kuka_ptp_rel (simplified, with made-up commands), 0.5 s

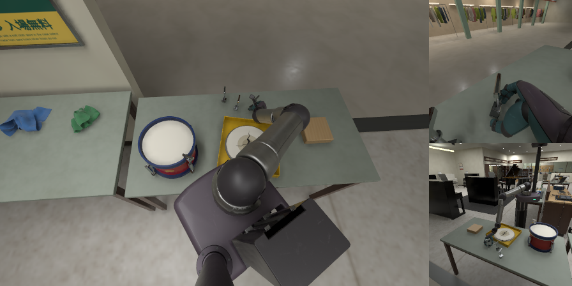R joints 73 107 36 54 -5 -23 9, 494 -502 28, 61 4 -79, 4 -100 -2, 42, tips 15 19 124, 24 76 126, 6 75 125, -10 41 66, -22 39 60. Torso joints 875. Base. Head -33 63. Camera -6 117 1020, 38 -24 -90, -54 -84 0

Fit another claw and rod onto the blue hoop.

PTP_REL {A1 -0.58, A2 0.46, A3 0.03, A4 -1.00, A5 0.15, A6 0.30, A7 0.09}
GRIP(18.3)
SET_thumb({thumb_x -0.9, thumb_y 1.2, thumb_z 0.1})
SET_index({index_x 0.0, index_y -4.7, index_z 0.1})
SET_middle({middle_x 1.0, middle_y -3.1, middle_z 0.1})
